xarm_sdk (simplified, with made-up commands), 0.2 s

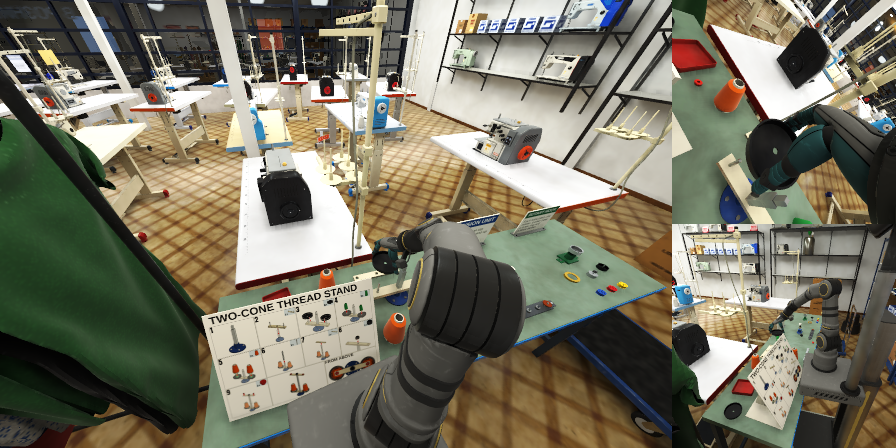R 395 -181 224, 0 0 -100, 97 23 0, 81, tips 13 -10 103, 18 86 105, 4 84 106. Base. Camera 18 128 763, 72 -27 -64, -36 -93 0
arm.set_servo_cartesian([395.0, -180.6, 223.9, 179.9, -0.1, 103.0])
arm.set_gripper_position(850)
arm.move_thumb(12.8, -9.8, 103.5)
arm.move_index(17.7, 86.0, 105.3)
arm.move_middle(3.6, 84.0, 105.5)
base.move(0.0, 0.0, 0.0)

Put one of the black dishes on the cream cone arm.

arm.set_servo_cartesian([394.5, -177.2, 176.8, 179.9, -0.2, 103.1])
arm.set_gripper_position(708)
arm.move_thumb(13.0, 2.4, 106.4)
arm.move_index(16.8, 78.3, 107.2)
arm.move_middle(4.1, 78.4, 105.9)
base.move(0.0, -0.1, 0.0)
